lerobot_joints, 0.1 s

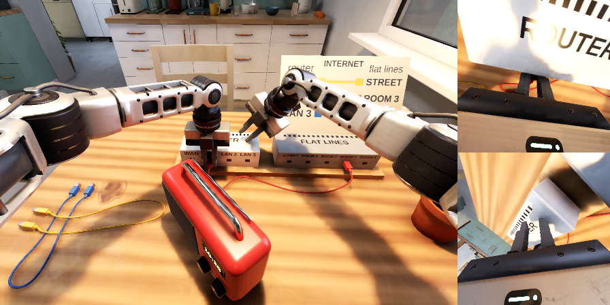R joints 78 8 -76 42 -85 63 -115, 635 1 859, 20 52 -83, -56 -63 -54, 21. L joints 84 14 -96 55 90 -82 45, 560 100 810, -3 0 -100, 5 -100 0, 14. Torso joints 342. Base. Camera 121 7 1224, 76 7 -65, 9 -100 0
{"right_j1.pos": 78.2, "right_j2.pos": 8.3, "right_j3.pos": -76.0, "right_j4.pos": 42.1, "right_j5.pos": -84.8, "right_j6.pos": 62.7, "right_j7.pos": -114.7, "right_grip.pos": 19, "left_j1.pos": 84.0, "left_j2.pos": 13.7, "left_j3.pos": -95.8, "left_j4.pos": 55.0, "left_j5.pos": 90.3, "left_j6.pos": -82.1, "left_j7.pos": 44.5, "left_grip.pos": 13, "t1.pos": 342.1, "forward.pos": 0.0, "left.pos": 0.0, "turn_left.pos": 0.0}

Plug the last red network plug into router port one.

{"right_j1.pos": 77.6, "right_j2.pos": 7.4, "right_j3.pos": -76.1, "right_j4.pos": 40.0, "right_j5.pos": -84.6, "right_j6.pos": 62.8, "right_j7.pos": -116.0, "right_grip.pos": 20, "left_j1.pos": 83.8, "left_j2.pos": 12.9, "left_j3.pos": -95.8, "left_j4.pos": 53.0, "left_j5.pos": 89.9, "left_j6.pos": -81.5, "left_j7.pos": 43.5, "left_grip.pos": 0, "t1.pos": 341.5, "forward.pos": 0.1, "left.pos": 0.0, "turn_left.pos": 0.0}
